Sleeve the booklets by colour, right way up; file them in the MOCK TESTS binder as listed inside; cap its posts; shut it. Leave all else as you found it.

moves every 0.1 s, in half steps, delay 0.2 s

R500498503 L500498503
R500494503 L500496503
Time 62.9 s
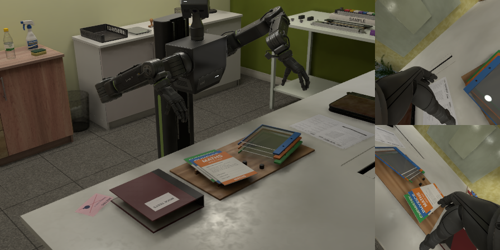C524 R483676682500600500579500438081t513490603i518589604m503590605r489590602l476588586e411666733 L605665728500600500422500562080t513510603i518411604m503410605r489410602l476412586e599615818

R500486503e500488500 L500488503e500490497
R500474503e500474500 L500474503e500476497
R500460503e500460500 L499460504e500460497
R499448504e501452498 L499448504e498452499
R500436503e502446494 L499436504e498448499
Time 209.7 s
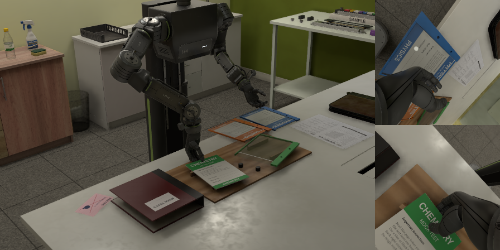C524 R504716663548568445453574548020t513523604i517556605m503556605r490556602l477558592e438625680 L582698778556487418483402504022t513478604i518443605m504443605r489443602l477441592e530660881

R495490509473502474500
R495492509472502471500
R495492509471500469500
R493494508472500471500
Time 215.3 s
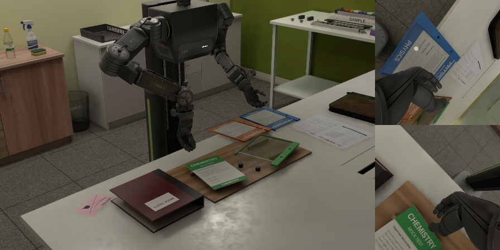C524 R496705672545574450449567553020t513523605i517556606m503556605r490556602l477558592e429619682 L582698778556487418483402504022t513478604i518443605m504443605r489443602l477441592e530660881

hold
hold
hold
Rt500496501i500505501m500502500r500499499
Rt500486502i501516502m500511502r501490494l501496499
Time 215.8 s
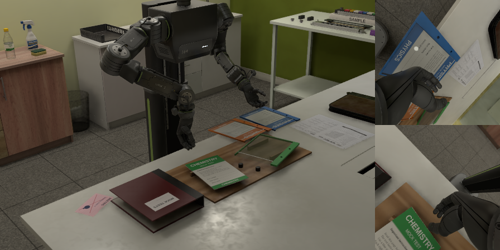C524 R496704673543577452447564555020t513523605i517556606m503556605r490556603l477558592e429618682 L582698778556487418483402504022t513478604i518443605m504443605r489443602l477441592e530660881

Rt500475501i502525501m501522502r501480480l504481489
Rt500472498i502524498m502528500r502479464l506474473
Rt500480497i502517497m502523498r500490465l504481465
Rr501498476l501495474
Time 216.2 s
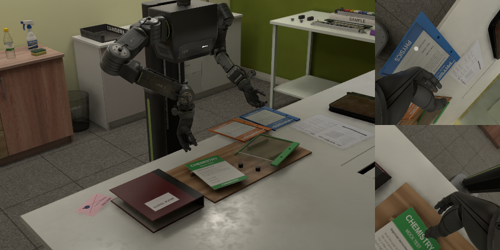C524 R496704673543577452447564555057t513504607i519577608m504572608r491540588l480544585e429618682 L582698778556487418483402504022t513478604i518443605m504443605r489443602l477441592e530660881

Rl500501485
Rl500500496
R500498503498502499500t500506501i500498500m500498500r500500498l500500497
R511498509494512495500t500512501i500492500m500492500
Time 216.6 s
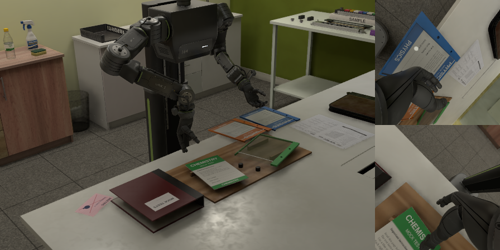C524 R496704673543577452447564555081t513490603i520587605m506589605r492534557l482533552e429618682 L582698778556487418483402504022t513478604i518443605m504443605r489443602l477441592e530660881

R522500514488524490500t500515501i500490500m500488500
R532500515483532486500t500512500i500492499m500489500e525508493
R532502515486534483500t500511500i500491499m500488500
R525500511491524486500t500513500i500489500m500488500
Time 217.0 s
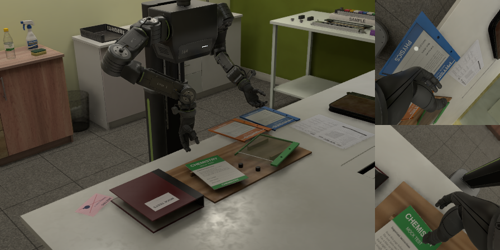C524 R498704674541573445454569557062t513503605i520577606m505580605r492534556l482533551e430619682 L582698778556487418483402504022t513478604i518443605m504443605r489443602l477441592e530660881

Rt500514500i500488500m500488500
Rt500511500i500488500m500488500
Rt500503500m500489500
Rt500503500i500495500m500494500
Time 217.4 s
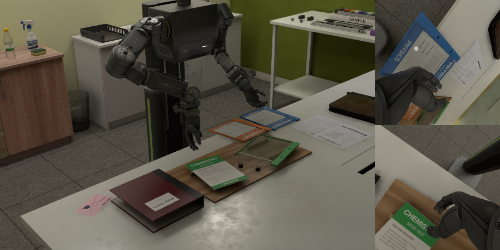C524 R502704675537567436467575558034t513518605i520564605m505565606r492534556l482533551e434620681 L582698778556487418483402504022t513478604i518443605m504443605r489443602l477441592e530660881

Ri500499500m500499500
R501512496t501510497i499495499m500497498r500500499l500500498
R510536482t500501500i500498500m500498500r500500499l500500499
R515552473t500505498i500497499m500496499
